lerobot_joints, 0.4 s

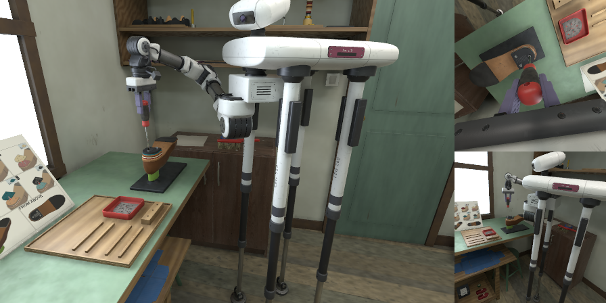R joints 89 112 -59 117 -57 106 -101, 565 -141 330, 2 -3 -100, 65 76 -1, 32. Torso joints 657. Base. Camera 567 874 521, -30 -89 -35, -95 31 2
{"j1.pos": 88.8, "j2.pos": 111.8, "j3.pos": -58.6, "j4.pos": 116.6, "j5.pos": -57.2, "j6.pos": 105.6, "j7.pos": -101.2, "grip.pos": 29, "t1.pos": 657.0, "forward.pos": 0.0, "left.pos": 0.0, "turn_left.pos": 0.0}

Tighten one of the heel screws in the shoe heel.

{"j1.pos": 88.7, "j2.pos": 113.2, "j3.pos": -60.1, "j4.pos": 116.0, "j5.pos": -56.4, "j6.pos": 105.9, "j7.pos": -43.6, "grip.pos": 20, "t1.pos": 655.9, "forward.pos": 0.1, "left.pos": -0.1, "turn_left.pos": 0.0}
